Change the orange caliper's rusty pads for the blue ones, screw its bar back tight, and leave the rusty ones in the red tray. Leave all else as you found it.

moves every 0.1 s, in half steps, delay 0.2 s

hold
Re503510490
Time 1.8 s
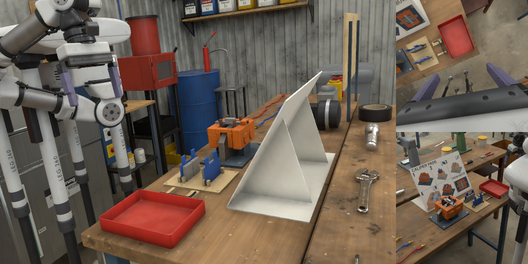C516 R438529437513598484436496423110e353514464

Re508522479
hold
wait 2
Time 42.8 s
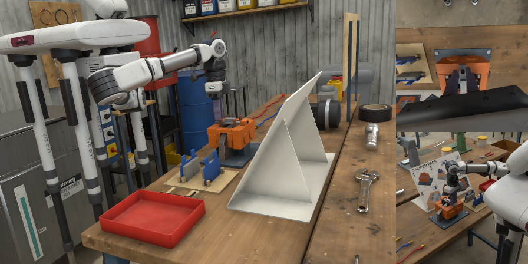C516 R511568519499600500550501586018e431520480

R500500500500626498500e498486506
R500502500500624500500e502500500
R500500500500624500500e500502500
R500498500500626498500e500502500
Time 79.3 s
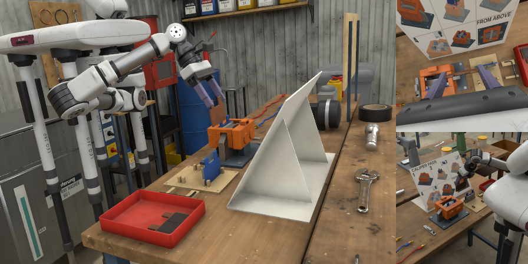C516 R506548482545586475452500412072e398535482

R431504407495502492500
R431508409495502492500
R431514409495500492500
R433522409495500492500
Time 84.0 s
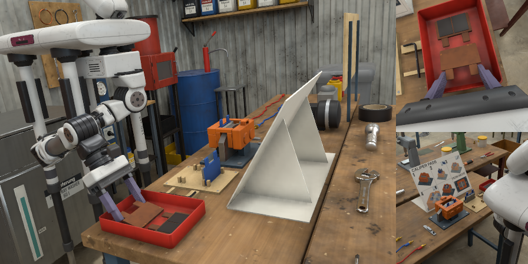C516 R450596425544587476451500413072e368575504

hold
hold
hold
hold
R500500500500500500515
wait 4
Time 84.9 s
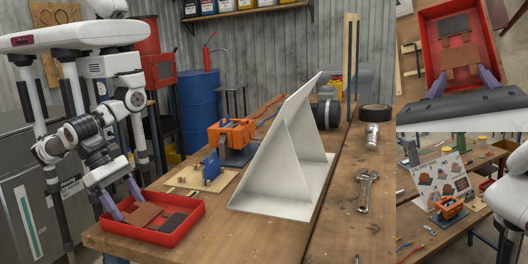C516 R450596425544587476451500413078e368575504

hold
R500494500
R500472500500500502500
R502446500
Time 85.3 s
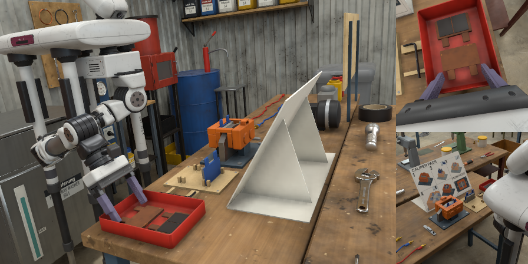C516 R450595425544587476451500413087e368575504

R504418502
R510404507
R527406520
R548422536
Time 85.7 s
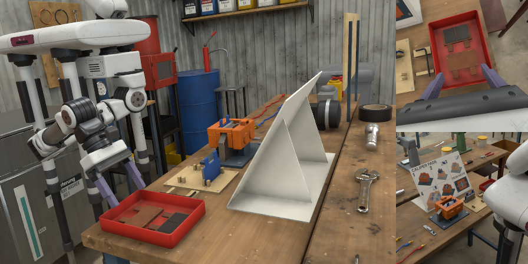C516 R451580426543587476451500413087e369566500

R567450549
R578474558
R584490560502500500500
R586496562
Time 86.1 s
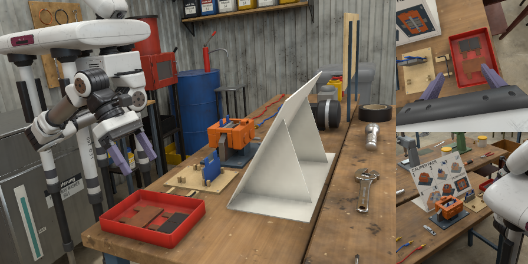C516 R463569435542587476451499413087e372558496

R586498562
R586498562500500500500
R586498562e551488468
R586500562
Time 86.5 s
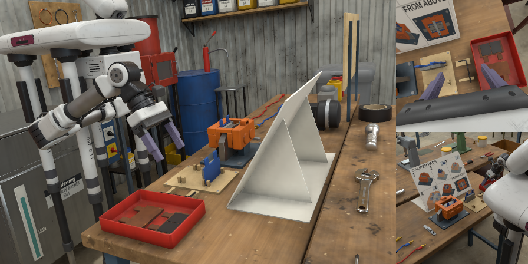C516 R481568448542587476451500413087e379555490

R584506562
R576516558
R551534538500500500500
R527544518
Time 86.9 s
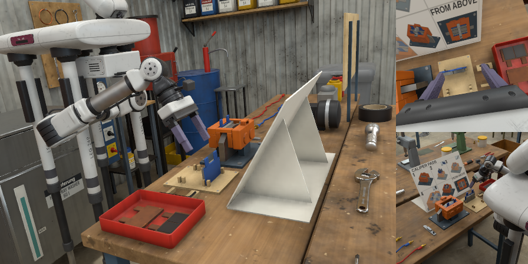C516 R497569461542588476451500413087e390553484

R508532505
R502512502
hold
hold
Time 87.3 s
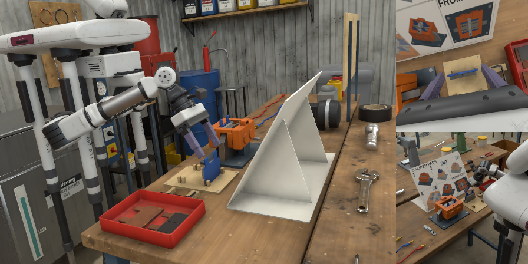C516 R501575464542588476451500413087e392556483

R502514504
R506526506500498500500
R504534504
R502530500
R500518500
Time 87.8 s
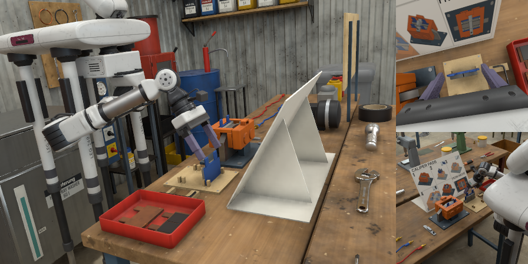C516 R501579464542588477452500412087e391558484

hold
hold
R500500500
R500500500500500500460
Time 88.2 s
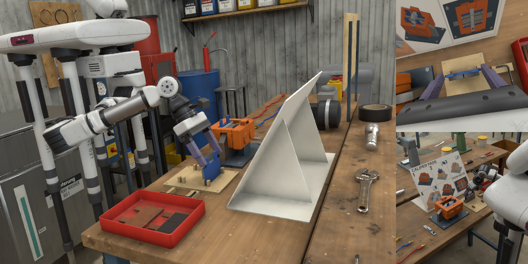C516 R501582464542588477452500412087e391559484

R500500500500500500460
R500500500500500500460
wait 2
R500500500500500500460
R500496500500500500490
R500474500500500500490
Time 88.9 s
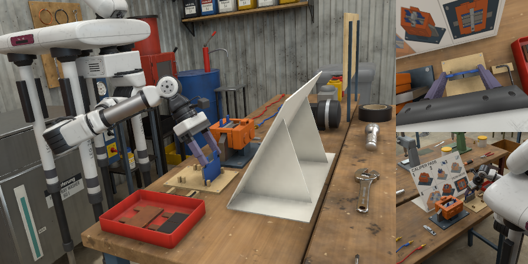C516 R501582464542588477452500412072e391559484

R500444500500500500490
R500412502
R500394504500500500500
R503386510500500502500
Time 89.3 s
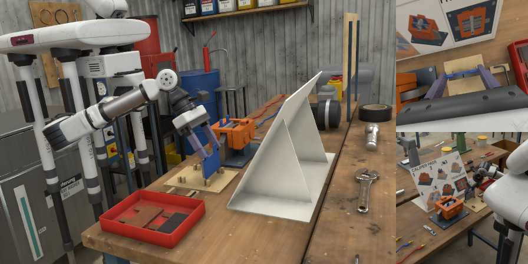C516 R501570464542588477452500412072e393553483

R511388519
R525406544
R539430571502500500500
R550460590e559458488
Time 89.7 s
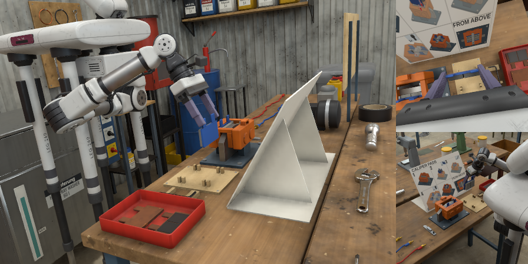C516 R504551469541588477452500413072e399539481

R553482598
R555496602500500502500
R557496602
R557498602
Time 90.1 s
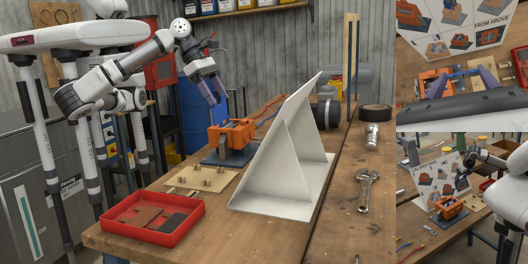C516 R514546488540589477451500413072e411530479

R553502596
R540512577502500500500
R528524554
R516538529
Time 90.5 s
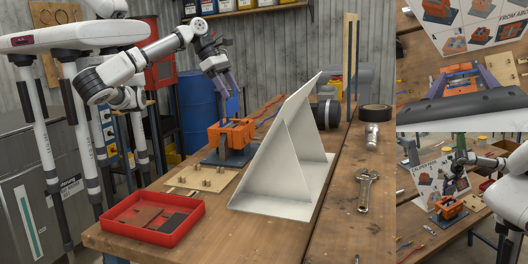C516 R524547507539589477451499413072e426522479

R507544513500498500500
R500532502
hold
hold
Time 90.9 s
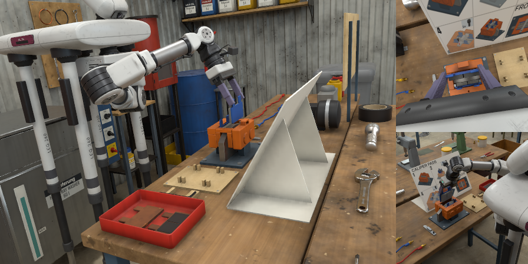C516 R527555511539589478452500412072e429524479

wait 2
R500502500
R500506498
R500510498
R500510498
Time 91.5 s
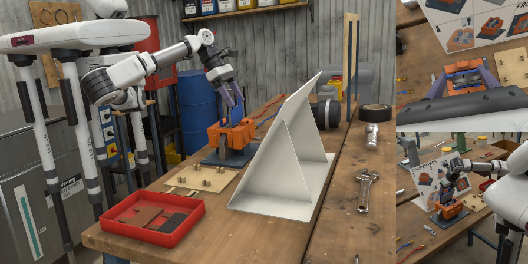C516 R527555511539589478452500412072e429525479

R500512500
R498512500
R498510500
R500510500
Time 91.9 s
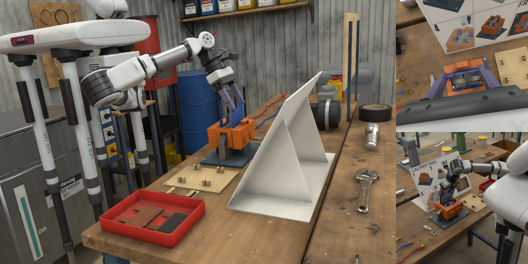C516 R527558511539589478452500412072e428526478

R500510502
R500510502e504510498
R500508500
R500510500
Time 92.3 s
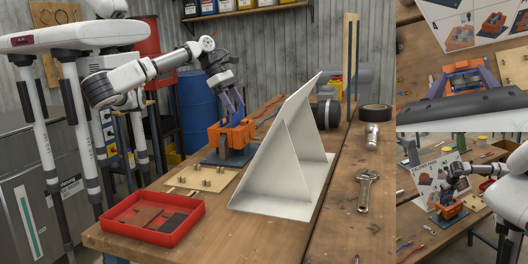C516 R527560511539589478452500412072e428527478

R498510500
R498510500
R500510500500502500500
R500510500
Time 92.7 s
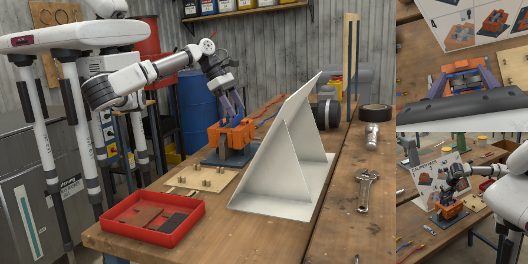C516 R526563511539589478452500412072e428529477

R500510500
R500510500
R500510500
R500510500
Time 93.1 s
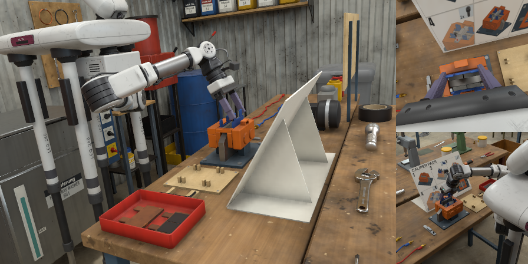C516 R527565511539589478451500413072e428530477

R498510500
R498510500
R500510500
R500510500
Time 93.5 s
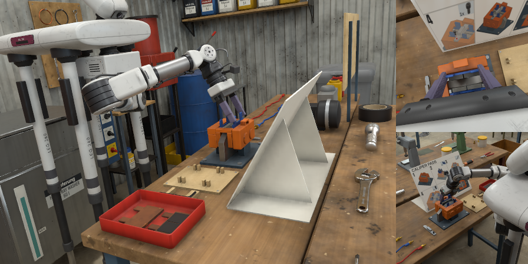C516 R526568511539589478451500413072e428531477

R500510500
R500510500
hold
R500506500
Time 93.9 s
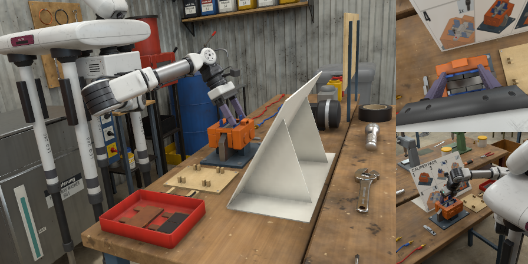C516 R527570511539589478451500413072e428532477

R500500500500500500500
hold
hold
hold
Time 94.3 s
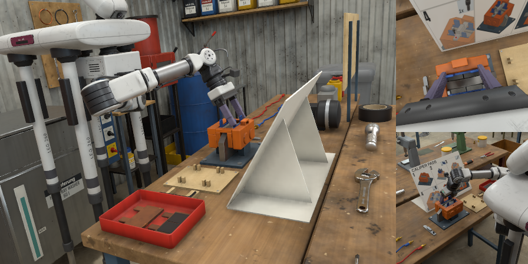C516 R526570511539589478451500413072e428532477

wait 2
R500500500500500500514
hold
R500502500
hold
R500500500
R500480502
R502448502
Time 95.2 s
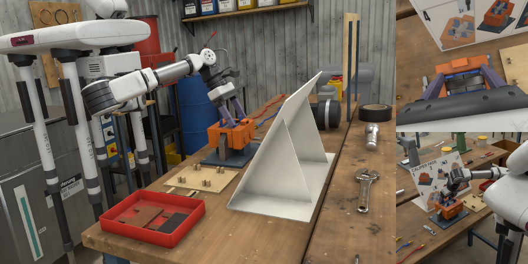C516 R526570511539589478451500413086e428532477

R508440527502500502500
R519454564
R531478595
R534496605500500502500
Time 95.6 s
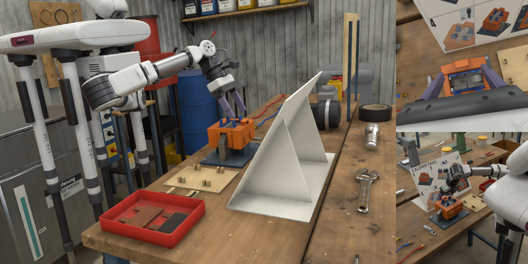C516 R527561515539590478451500413086e433525479

R534506609502500502500
R534508609
R533526603
R528552588502500502500e588502533
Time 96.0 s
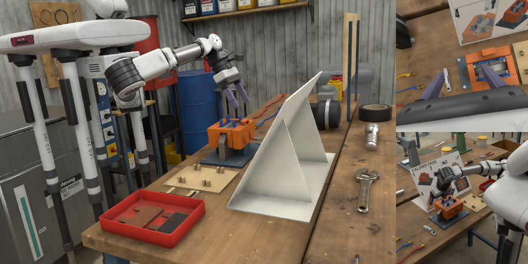C516 R534560536537590478451500413086e453517485

R521578564e569522519
R512598533e546540505
R505596512e524540496
R500582504
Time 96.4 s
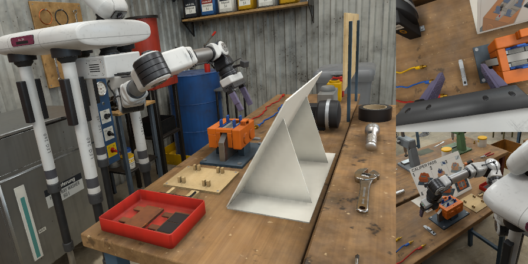C516 R539572552536591479451499413086e468520490

R500552500
hold
R500504500
hold
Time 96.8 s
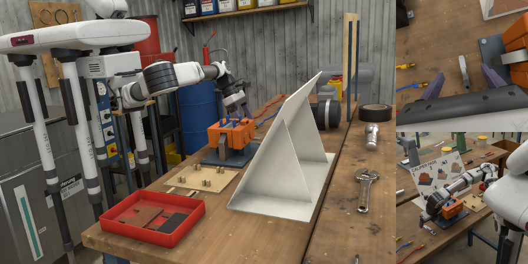C516 R539587553536591479451500413086e470525489

R500500500500500500460
R500512498500500500460
R498534498500500500460
R498548498
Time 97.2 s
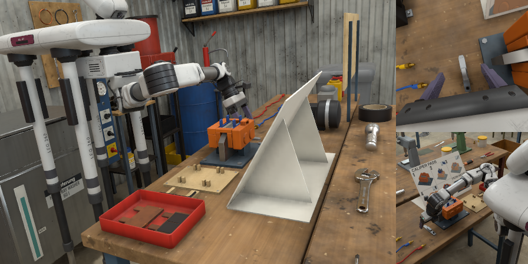C516 R539587553537591479451500413086e470525489

R500548500500500500460
R500532500500502500465
R500514500
hold
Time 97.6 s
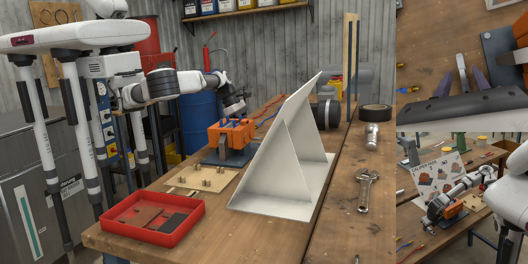C516 R539596553536591479450500413046e472529489

R500500500
hold
hold
R500500500500498500474
hold
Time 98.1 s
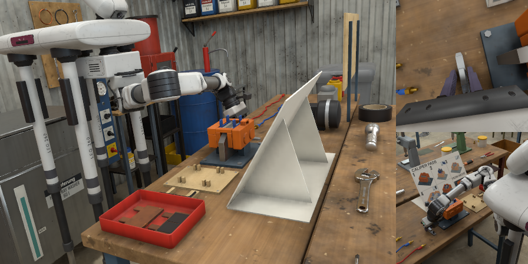C516 R539597553536591479450500413027e472530489

hold
hold
hold
R500480500
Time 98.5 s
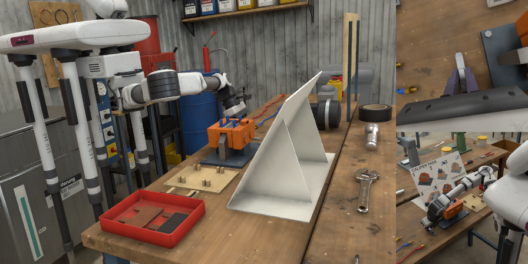C516 R539597553537591479451500413017e471530488

R500452500
R498420500
R498398500
R498386502
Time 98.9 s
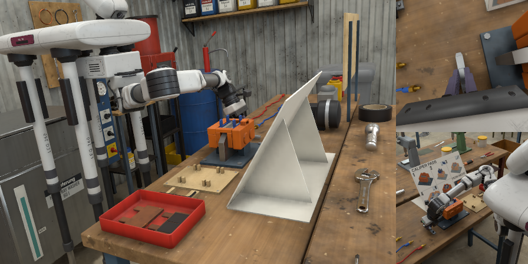C516 R539588553536591479451500413013e470525489

R500384500
R493390487
R480400466502500502500
R464428441502500504500
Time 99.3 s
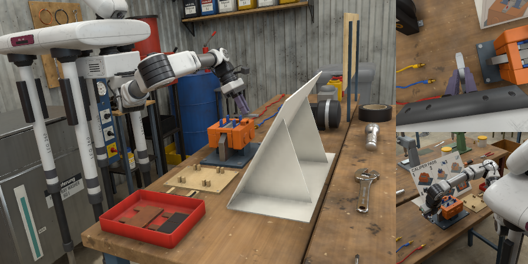C516 R539565552536591479451500413013e465515490

R454460418504500506500
R447486404503500508500e409534459
R443496400503500508500e407544461
R445502404503500508500
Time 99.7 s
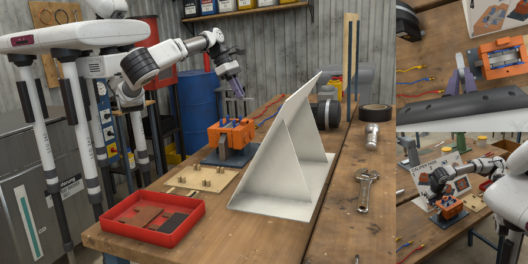C516 R532555539534592481451500413013e449517484

R448504410503500508500
R459516429
R473534454
R488548477500502502500
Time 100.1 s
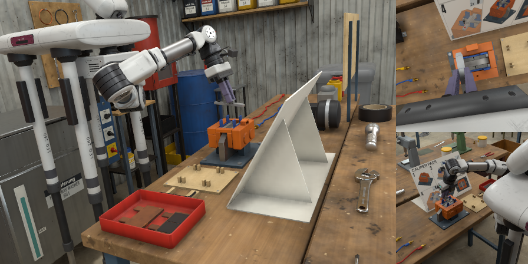C516 R521555520529594484451500413013e432525478

R497552492
R500538498
R500518500
hold
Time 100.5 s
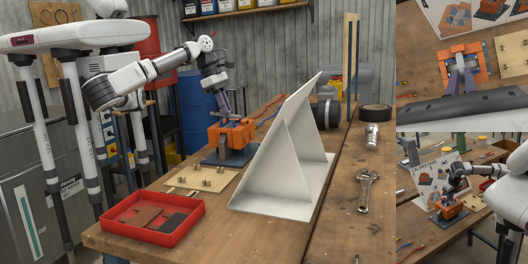C516 R518565516527595484451499413013e428530477

hold
hold
R500502500
R500506500500498500500
R502508498
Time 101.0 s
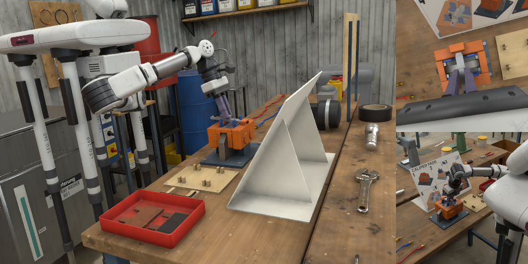C516 R518566516528595484451499413013e428530477

R506506496498498498500
R508502497498500496500
R508504495496500494500
R508504495496500494500
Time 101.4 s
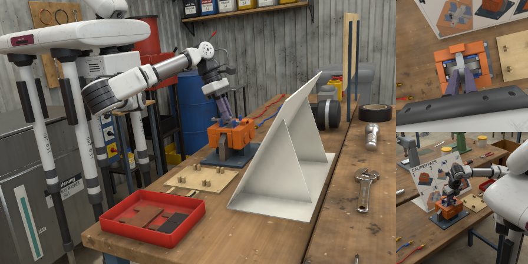C516 R519567515529594483452500413013e428531477

R508504495496500494500
R508504495496500494500
R506504496496500494500
R504504498496500496500
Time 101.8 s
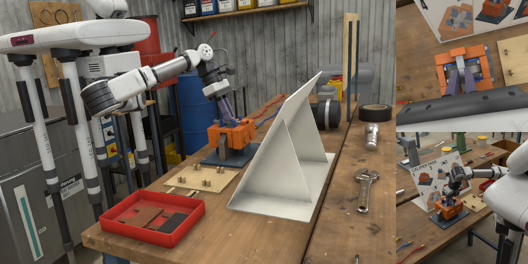C516 R521568514534592481452500413013e427532477

R502502500498500498500
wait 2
R500502500500500500510
R500502500500500500504
hold
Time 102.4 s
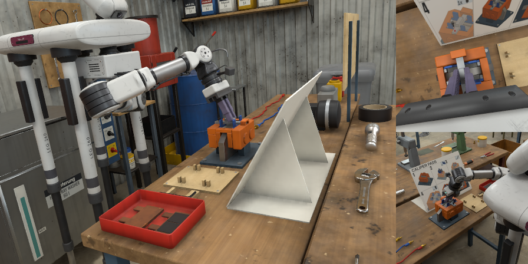C516 R522568514537591479452499413013e427533477

hold
R500496500
R500484500
R500474500498492504500
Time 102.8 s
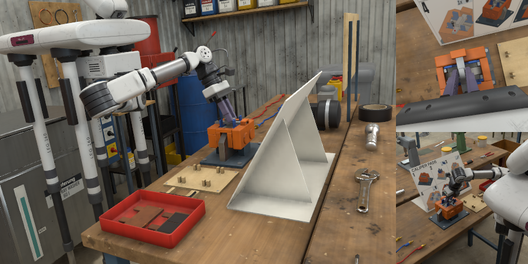C516 R522568514536591479452499413018e427533477

R494478504489458515500
R487488507480424529500e510496501
R479498510479406537500e514504499
R475502514485402541500e518500499
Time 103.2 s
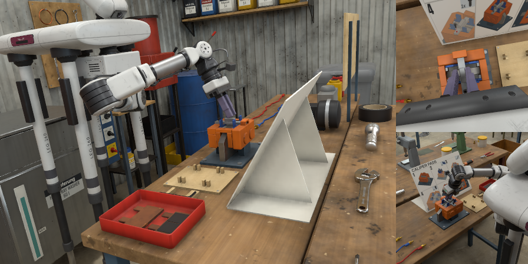C516 R521564514534592481469492405017e428531477

R473502516493400542500e512476505
R471502516497398542500e509460509
R473502514501396536500e507464509
R477502512504396528500e507470509
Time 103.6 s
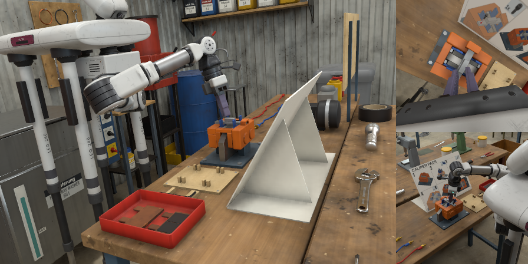C516 R516565517517598491541485410017e430527478

R483500509505396520500e510486505
R488502505503396514500e506492502
R494508504501396508500e504500500
R498514502500396502500e502508498
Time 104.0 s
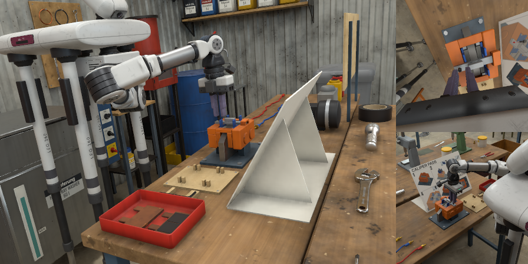C516 R511565519501600499593499462017e432523479

R500514500500396500500e500508498
R500512498500406500500e502514496
R500506498500442500500
R500504500500478500500
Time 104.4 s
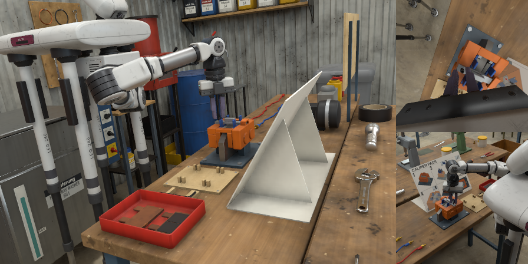C516 R511567519499600500594501534017e432525478

hold
hold
R500500500500500500483
hold
